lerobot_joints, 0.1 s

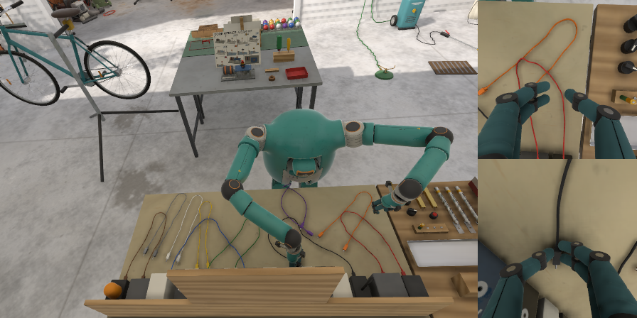R joints 104 45 -91 81 101 -68 -98, 546 -78 867, 0 12 -99, -90 43 5, 6, tips 0 -13 145, 12 9 146, -12 11 147. L joints 103 92 -81 116 115 -91 -44, 371 310 994, -22 -5 -97, -1 100 -5, 22, tips 0 20 145, 12 -19 146, -12 -19 146. Torso joints 450. Base. Camera 973 -209 2038, -67 -9 -74, -2 100 -10
{"right_j1.pos": 103.5, "right_j2.pos": 44.8, "right_j3.pos": -90.9, "right_j4.pos": 81.5, "right_j5.pos": 101.3, "right_j6.pos": -67.8, "right_j7.pos": -98.1, "right_grip.pos": 5, "right_thumb_x.pos": 0.0, "right_thumb_y.pos": -13.2, "right_thumb_z.pos": 144.8, "right_index_x.pos": 11.5, "right_index_y.pos": 9.4, "right_index_z.pos": 146.0, "right_middle_x.pos": -11.5, "right_middle_y.pos": 10.8, "right_middle_z.pos": 146.7, "left_j1.pos": 102.9, "left_j2.pos": 91.6, "left_j3.pos": -80.6, "left_j4.pos": 115.6, "left_j5.pos": 114.9, "left_j6.pos": -91.4, "left_j7.pos": -44.0, "left_grip.pos": 18, "left_thumb_x.pos": 0.0, "left_thumb_y.pos": 20.0, "left_thumb_z.pos": 145.3, "left_index_x.pos": 11.5, "left_index_y.pos": -19.2, "left_index_z.pos": 146.4, "left_middle_x.pos": -11.5, "left_middle_y.pos": -19.2, "left_middle_z.pos": 146.4, "t1.pos": 449.6, "forward.pos": 0.0, "left.pos": 0.0, "turn_left.pos": 0.0}

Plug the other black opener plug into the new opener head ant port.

{"right_j1.pos": 103.8, "right_j2.pos": 45.1, "right_j3.pos": -90.6, "right_j4.pos": 81.7, "right_j5.pos": 101.6, "right_j6.pos": -68.2, "right_j7.pos": -98.1, "right_grip.pos": 0, "right_thumb_x.pos": 0.0, "right_thumb_y.pos": 1.3, "right_thumb_z.pos": 138.5, "right_index_x.pos": 11.5, "right_index_y.pos": -1.4, "right_index_z.pos": 141.3, "right_middle_x.pos": -11.5, "right_middle_y.pos": -2.0, "right_middle_z.pos": 141.3, "left_j1.pos": 103.0, "left_j2.pos": 91.6, "left_j3.pos": -80.6, "left_j4.pos": 115.6, "left_j5.pos": 114.9, "left_j6.pos": -91.4, "left_j7.pos": -44.1, "left_grip.pos": 18, "left_thumb_x.pos": 0.0, "left_thumb_y.pos": 20.0, "left_thumb_z.pos": 145.4, "left_index_x.pos": 11.5, "left_index_y.pos": -19.7, "left_index_z.pos": 146.8, "left_middle_x.pos": -11.5, "left_middle_y.pos": -19.1, "left_middle_z.pos": 146.4, "t1.pos": 449.5, "forward.pos": 0.0, "left.pos": 0.0, "turn_left.pos": 0.0}
